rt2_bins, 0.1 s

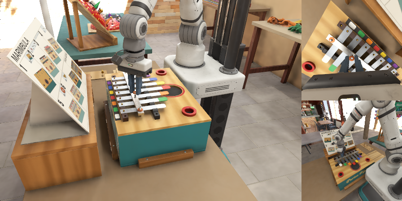R 426 297 208, 0 0 -100, 68 -73 0, 17. Base. Camera 593 983 609, -27 -80 -53, -95 31 1

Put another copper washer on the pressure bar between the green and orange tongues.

0 129 128 127 128 128 128 255 128 128 128
